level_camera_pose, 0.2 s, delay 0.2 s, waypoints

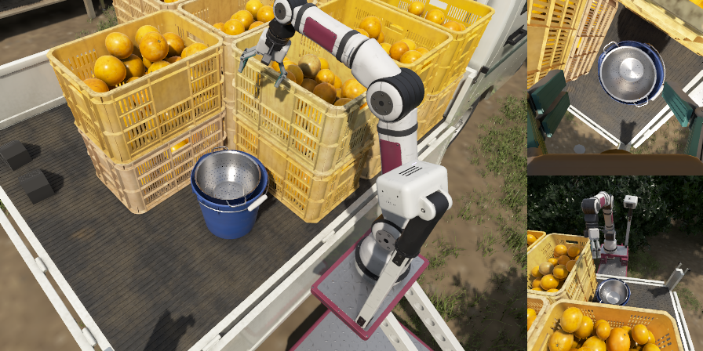R 20 665 1013, -28 94 20, 91 32 -25, 105. Camera 1308, 3 74 67, 100 -5 0
R505666503472594520591532475105

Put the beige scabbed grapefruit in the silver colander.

R519660524473594521594531484105
